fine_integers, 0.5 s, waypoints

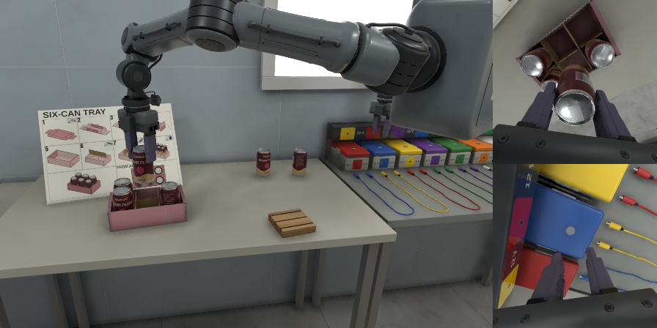R 339 -342 149, 0 0 -100, -100 -2 0, 32. L 528 551 200, 0 0 -100, -93 -37 0, 52. Base. Camera -292 895 511, 70 -61 -36, -65 -76 2
33903,-34231,14871,-22395,21956,-24,3213,52816,55141,20032,25951,-17693,61,5197,0,0,0

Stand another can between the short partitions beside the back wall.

33885,-34240,14868,-22397,21956,-26,3213,52726,55108,11305,25946,-17677,38,4390,0,23,0
